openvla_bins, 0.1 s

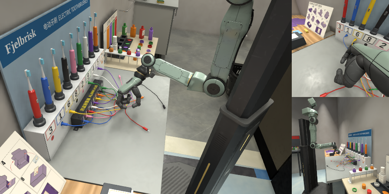R -84 60 1089, 7 97 23, -97 12 -21, 12, tips 22 35 129, 23 78 130, 8 52 89, -13 49 79. Base. Camera 844, 11 -79 -60

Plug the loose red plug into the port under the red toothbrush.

135 136 136 129 111 117 26 128 128 128 128 128 128 128 128 128 128 128 128 128 128 128
